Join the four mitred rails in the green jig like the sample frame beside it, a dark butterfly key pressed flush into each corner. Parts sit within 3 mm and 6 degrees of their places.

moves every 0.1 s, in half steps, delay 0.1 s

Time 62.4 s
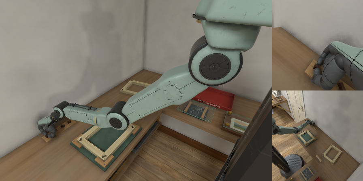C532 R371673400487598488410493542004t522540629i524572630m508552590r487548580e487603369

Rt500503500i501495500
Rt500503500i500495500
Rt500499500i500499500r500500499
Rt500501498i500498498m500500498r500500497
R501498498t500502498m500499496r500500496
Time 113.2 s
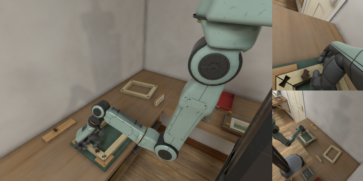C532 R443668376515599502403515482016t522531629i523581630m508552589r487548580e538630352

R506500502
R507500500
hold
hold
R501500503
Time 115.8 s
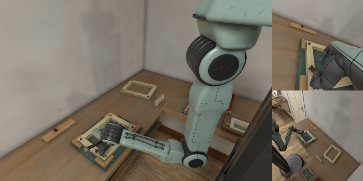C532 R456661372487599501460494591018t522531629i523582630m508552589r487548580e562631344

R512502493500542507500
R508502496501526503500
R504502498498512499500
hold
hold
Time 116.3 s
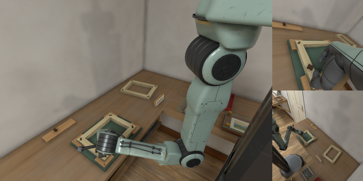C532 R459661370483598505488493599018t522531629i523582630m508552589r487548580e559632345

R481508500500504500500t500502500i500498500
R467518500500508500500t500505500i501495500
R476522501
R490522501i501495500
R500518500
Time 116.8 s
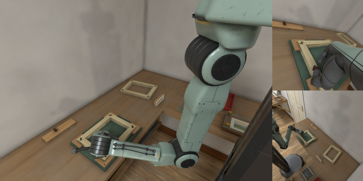C532 R454665371484599505491493599011t522535629i524578630m508552589r487548580e553632345

R503510499500500500500t500501500
Rt500502500
R500502500t500498500i500499500
Rt500501499i500496499m500500497r500501498
Rt500501500i499500500m499500500r500501500
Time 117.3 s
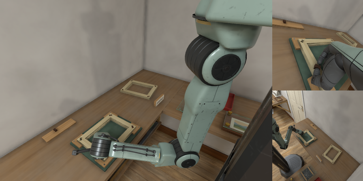C532 R454667370484599505491493599009t522536629i524575630m508552589r487548580e554632345

Rt500502500i500499500m499500500
Ri500498501m500500502r500500501
R498500499t500504500i501496501
Ri501496500
Rt500504500i501495500
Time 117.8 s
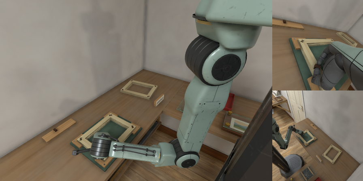C532 R454667370484599505491493599003t523539629i524571631m508552590r487549579e554632345

Rt500503500i500495500
Rt500503500i500495500
Rt500499499i500499499
Rt500502498i500498498m500500498r500500498
R500500500t500503498m500499496r500500496
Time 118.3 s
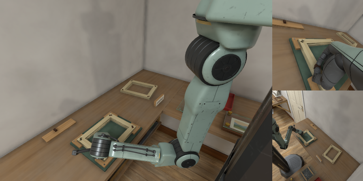C532 R454667370484599505491493599000t522541629i525567631m508552590r487549579e554632345

R500498500t500504499i500497499
R500492500m500500496r500500497
R500486500m500500496r500500497
R500484500i501496498m500500496r500500497
R500488500m500500496r500500497
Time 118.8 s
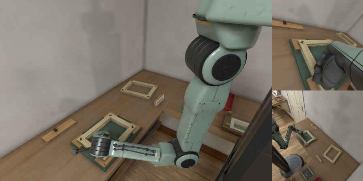C532 R454665370484599505491493599000t522542629i525567631m508552583r487549574e553632345

R500494500m500500496r500501497
R500498500
Rt500504498m500501498r500501498
hold
R501500498
R510498492504500505500
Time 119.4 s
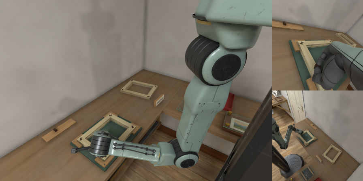C532 R454664370484599505491493599000t522542628i525566631m508553578r487550570e553632345

R522498485509498511500
R536500478517496518500
R543500471521496523500
R537502477517498518500
R522504485511498512500
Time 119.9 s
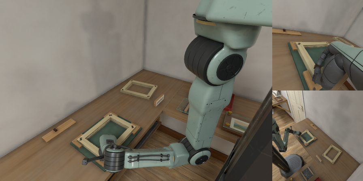C532 R462663365470594517491479597000t522542628i525566631m508553578r487550570e566631348

R507504493
R501502498
R500500500499500502500
hold
hold
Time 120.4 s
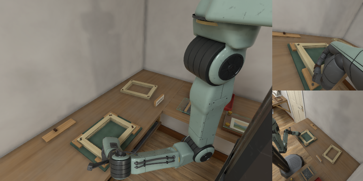C532 R463664364465592520491475597000t522542628i525566631m508553578r487550570e571630350

R500510500500498500500
R501518498501498503500
R503516499
R503510499
hold
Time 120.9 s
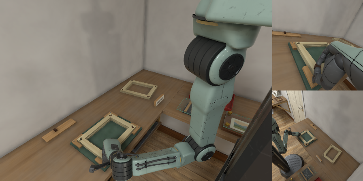C532 R463667364464591520491475596000t522542628i525566631m508553578r487550570e572630351

R504502498
R503502495497500498500
R502502497493500496500
R500502500491500492500
R501500503491500489500
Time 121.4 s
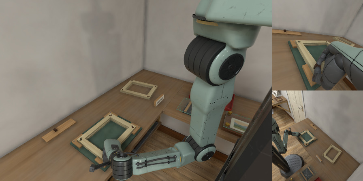C532 R464667363466593517490479597000t522542628i525567631m508553578r487550570e572630351

R499500502487498487500
R496500499486500486500
R496500502484500487500
R498500503488500490500
R499500502
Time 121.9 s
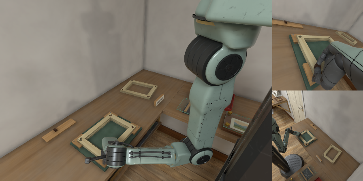C532 R464668363478597504488493599000t522542628i525567631m508553578r487550570e568631348

R500500500501500498500
hold
hold
hold
Rt500502500i500498499
R500498500t501500500i500499500
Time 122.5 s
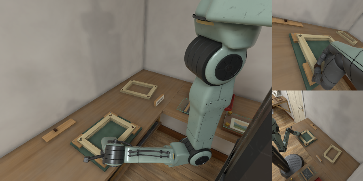C532 R464668363479598504488493599000t522542628i525567631m508553578r487550570e567631347

Rt500499500i500501500
R500496500
R500492500t500499500i500502500
R500488500499500497500t500498500
R499484490497500491500t500495500i499505500m500500501r500500501
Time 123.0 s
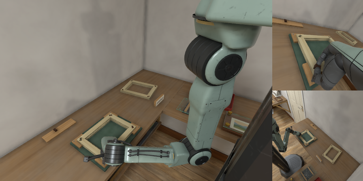C532 R464667363479598504488493599000t522541628i525568631m508553578r487550570e566631347

R500484478494500484500t500492500i499509499m500499505r500499505
R500492471493500478500t500491500i498511499m500500507r500499507
R502500472491500477500t500494500i499508500m500500507r500499507
R502502482494500484500t500498500m500500506r500499505
hold
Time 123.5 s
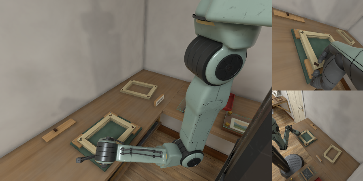C532 R465664358494600499488501599016t522531628i523580630m508552585r487549576e557632345

Rm500500503
Rr500500501
R500502500
R497510501
R499520502
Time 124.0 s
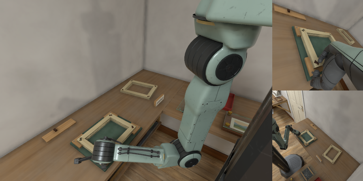C532 R465665357497600498488502599016t522531628i523581631m508552589r487548580e556632345

R500520500
R500518500
R500520500
R501528498500500500500
R501536498
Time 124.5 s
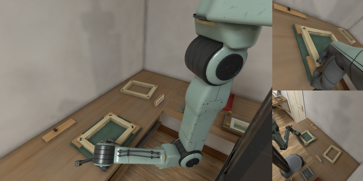C532 R465669357496600498488501599016t522531628i523580628m508552590r487548580e557632345

R501540498i499502504
R501540496i498503507
Ri498504508
Ri498505509
Ri498505510
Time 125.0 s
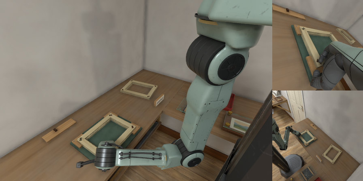C532 R465670358494600501489498599015t522531628i524578624m508552590r487548580e558632345

R502534494t500499501i497507511
R502518494t500499500i497508511
R498498496493498493500t500499500i497509510
R488476504493502496500i498509509
R476456511497508498500i498509506
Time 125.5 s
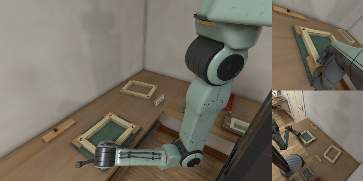C532 R465668357495600500488499599016t522531629i523580631m508552590r487548580e557632345

R471458515497510501500i500502500
R472476513499510502500i500498497
R483490508i501496496
Ri501496496
Ri501497497
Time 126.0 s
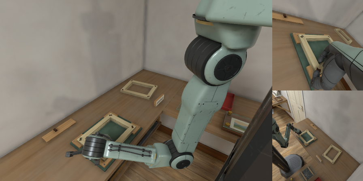C532 R458660360495600499495501600020t522530628i522585634m508552590r487548580e547632344

hold
B501500500
B508500500
B520500500
B533500500
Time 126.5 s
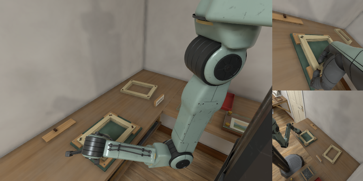C532 R458660361494600499495501600018t522530628i523582631m508552590r487548580e546632344

B543500500
R495504504 B549500500
B549500500
B544500500
B535500501
